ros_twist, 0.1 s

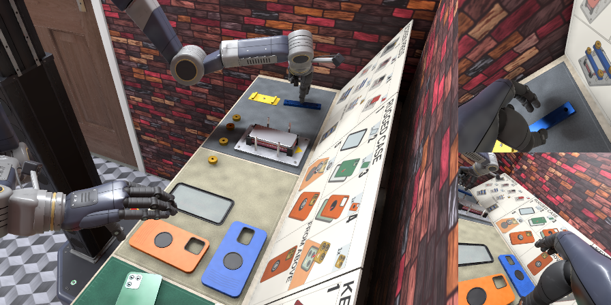R 436 -225 143, 40 36 -85, 63 57 53, 96, tips 15 -12 123, 21 106 124, 4 106 125, -13 107 122, -28 104 102. L 547 450 41, 1 0 -100, 15 -99 0, 36, tips 15 -21 124, 23 -72 125, 6 -73 125, -10 -40 66, -21 -39 60. Base. Camera 755 -508 635, -34 67 -66, 91 42 -3

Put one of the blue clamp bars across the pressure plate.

right_twist: {linear: {x: -0.003, y: -0.001, z: 0.001}, angular: {x: 0.00, y: 0.00, z: 0.00}}
right_gripper: {position: 0.096}
right_thumb: {thumb_x: 0.000, thumb_y: 0.000, thumb_z: 0.000}
right_index: {index_x: 0.000, index_y: 0.000, index_z: 0.000}
right_middle: {middle_x: 0.000, middle_y: 0.000, middle_z: 0.000}
right_ring: {ring_x: 0.000, ring_y: 0.000, ring_z: 0.000}
right_little: {little_x: 0.000, little_y: 0.000, little_z: 0.000}
left_twist: {linear: {x: -0.001, y: -0.003, z: -0.006}, angular: {x: 0.00, y: 0.00, z: 0.00}}
left_gripper: {position: 0.037}
left_thumb: {thumb_x: 0.000, thumb_y: 0.000, thumb_z: 0.000}
left_index: {index_x: 0.000, index_y: 0.000, index_z: 0.000}
left_middle: {middle_x: 0.000, middle_y: 0.000, middle_z: 0.000}
left_ring: {ring_x: 0.000, ring_y: 0.000, ring_z: 0.000}
left_little: {little_x: 0.000, little_y: 0.000, little_z: 0.000}
cmd_vel: {linear: {x: 0.000, y: 0.000}, angular: {z: 0.00}}
